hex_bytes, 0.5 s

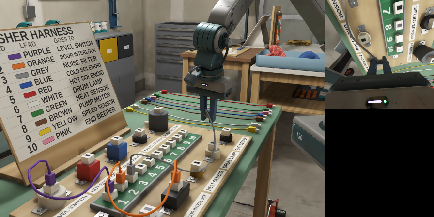R 127 314 916, 4 98 19, -83 -7 55, 15. Base. Camera 417, 0 30 95, 100 0 0

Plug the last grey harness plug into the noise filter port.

699866AC387D72367EEF2800800800
